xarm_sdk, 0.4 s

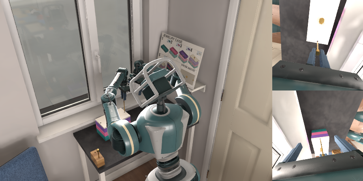R 574 -185 264, -5 27 -96, -98 -18 0, 110. L 550 -78 253, 1 1 -100, 100 2 1, 15. Base. Camera -782 658 1240, 72 -46 -52, -55 -84 -2
right.set_servo_cartesian([574.2, -185.2, 264.1, 179.9, 15.7, -79.9])
right.set_gripper_position(850)
left.set_servo_cartesian([550.3, -78.1, 252.5, 179.5, -0.5, 91.3])
left.set_gripper_position(112)
base.move(0.0, 0.0, 0.0)

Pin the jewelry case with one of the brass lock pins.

left.set_servo_cartesian([550.5, -77.5, 245.4, 179.6, -0.5, 91.4])
left.set_gripper_position(1)
base.move(0.0, 0.1, 0.0)
